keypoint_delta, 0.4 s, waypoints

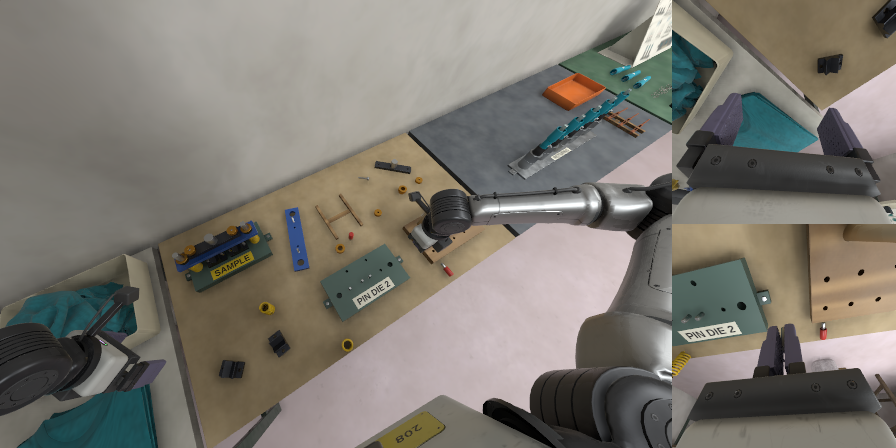R 237 575 239, 0 100 1, 86 -1 50, 6. L -382 488 -27, 0 100 0, 90 0 -43, 94. Base. Head -24 62. Camera 701, 0 89 46, 100 0 0

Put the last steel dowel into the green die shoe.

R421520464504500503493500497 L500500500 B500500500
